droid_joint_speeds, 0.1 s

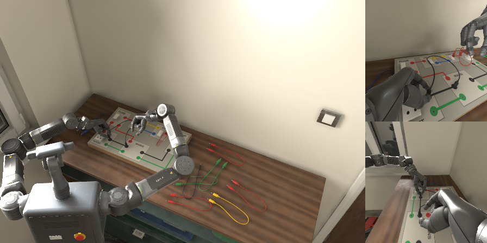R joints 102 65 -70 83 131 -82 -6, 495 -276 1006, -38 45 -81, 74 67 3, 12, tips 15 28 125, 15 65 126, 7 44 74, -10 40 66, -21 39 60. L joints 98 20 -82 81 101 -45 37, 556 -113 912, -36 -55 -75, -84 54 0, 0, tips 10 -36 124, 17 -56 126, 7 -45 63, -10 -43 57, -22 -42 51. Torso joints 167. Base. Camera -694 -438 2364, 68 -5 -74, -6 -100 2

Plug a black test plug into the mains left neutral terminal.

[0.00, 0.00, 0.00, 0.00, 0.00, 0.00, 0.00, 0.88, 0.000, 0.000, 0.000, 0.000, 0.000, 0.000, 0.000, 0.000, 0.000, 0.000, 0.000, 0.000, 0.000, 0.000, 0.000, -0.04, 0.00, -0.01, 0.00, -0.03, 0.03, -0.01, 1.00, 0.000, 0.000, 0.000, 0.000, 0.000, 0.000, 0.000, 0.000, 0.000, 0.000, 0.000, 0.000, 0.000, 0.000, 0.000, 0.000, 0.000, 0.000, 0.00]
